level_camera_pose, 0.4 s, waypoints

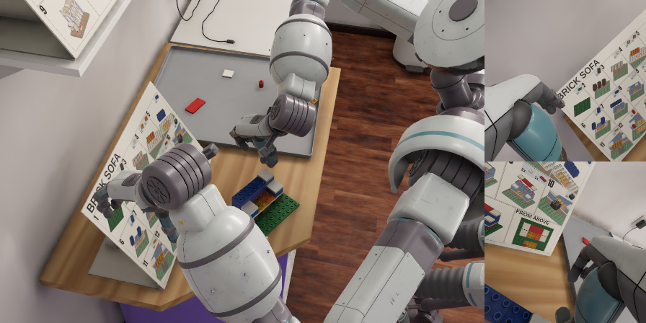R 41 1086 986, 10 99 8, -72 2 69, 27, tips 24 25 134, 25 91 135, 9 54 88. L -188 880 629, 0 100 0, 87 0 -49, 119, tips 21 14 152, 30 -130 154, 6 -130 154. Base. Camera 1183, 0 75 66, 100 -1 0
R510772497510599508428502569027t500500500i500500500m500500500 L453720407500600500587500451119t500500500i500500500m500500500 B500500500

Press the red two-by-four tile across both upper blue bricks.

R491772528506600505424501565027t500501499m500500505
